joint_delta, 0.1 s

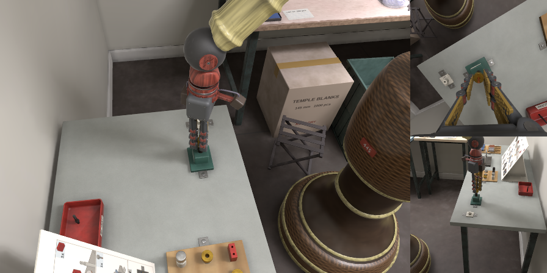R joints 11 36 22 79 0 43 25, 683 -124 96, 0 0 -100, 59 81 0, 26. Torso joints 254. Camera 869 346 748, -24 -57 -79, -94 34 4

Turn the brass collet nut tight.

R502499501500506502783474
